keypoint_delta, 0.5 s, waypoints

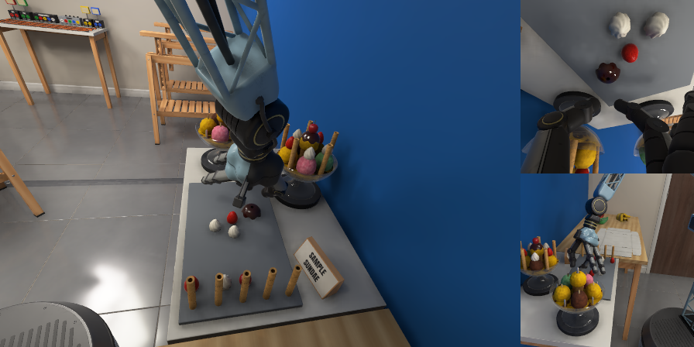R 39 376 454, 12 88 45, -95 -3 32, 24, tips 0 -25 176, 30 125 157, 0 22 178, -30 124 158. Camera 462, 7 59 81, 99 -12 0

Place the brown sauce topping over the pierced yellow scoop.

R500499500539502487461499513t500468507i500500501m500531506r500501499
